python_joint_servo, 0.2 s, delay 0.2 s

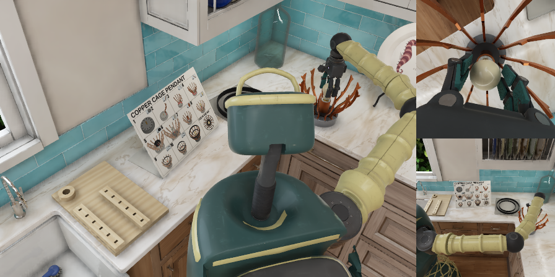R joints 109 61 71 70 -81 -91 -75, 817 -639 167, 0 0 -100, 99 -13 0, 63. Torso joints 672. Base. Camera -444 258 1143, 72 -19 -66, -24 -97 1
arm.servo_j([1.900, 1.072, 1.244, 1.223, -1.414, -1.595, -1.311])
arm.gripper.move(0.063)
torso.move(0.672)
base.move(0.000, 0.000, 0.000)

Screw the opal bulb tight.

arm.servo_j([1.890, 1.075, 1.260, 1.223, -1.424, -1.600, -2.151])
